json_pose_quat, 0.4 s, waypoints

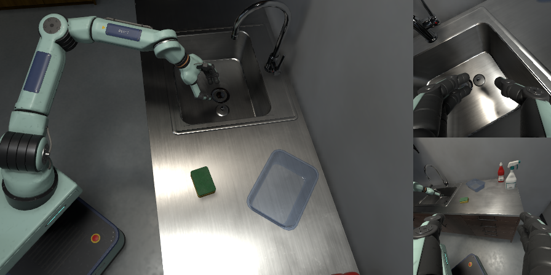R 481 -65 1277, 38 75 -54, 77 -58 -25, 152, tips 0 -92 177, 15 90 178, -15 90 178. L 350 836 961, 50 31 -81, 36 -92 -13, 51, tips 0 38 177, 15 -36 178, -15 -36 178. Camera 704 197 1973, -21 40 -89, 82 57 6
{"right": {"position": [0.481, -0.065, 1.277], "rotation": [0.308, -0.810, -0.339, -0.366], "gripper": 0.152, "thumb": [0.000, -0.092, 0.177], "index": [0.015, 0.090, 0.178], "middle": [-0.015, 0.090, 0.178]}, "left": {"position": [0.350, 0.836, 0.961], "rotation": [0.119, -0.938, -0.155, -0.286], "gripper": 0.051, "thumb": [0.000, 0.038, 0.177], "index": [0.015, -0.036, 0.178], "middle": [-0.015, -0.036, 0.178]}}

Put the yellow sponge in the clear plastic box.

{"right": {"position": [0.482, -0.065, 1.278], "rotation": [0.308, -0.810, -0.338, -0.367]}, "left": {"position": [0.369, 0.761, 1.005], "rotation": [0.063, -0.950, -0.054, -0.301], "gripper": 0.086, "thumb": [0.000, 0.056, 0.177], "index": [0.015, -0.055, 0.178], "middle": [-0.015, -0.055, 0.178]}}
